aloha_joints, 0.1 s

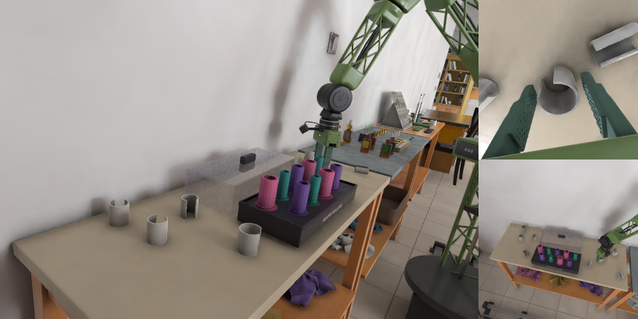R joints 9 49 107 0 23 3, 828 -124 21, 0 0 -100, -20 -98 0, 59. Torso joints 654. Base. Camera 1486 743 332, -36 -89 -29, -93 34 11
[0.159, 0.863, 1.874, -0.003, 0.407, 0.045, 0.56, 0.654, 0.000, 0.000, 0.000]

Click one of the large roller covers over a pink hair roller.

[0.162, 0.862, 1.876, 0.013, 0.402, 0.029, 0.32, 0.654, 0.000, 0.000, 0.000]
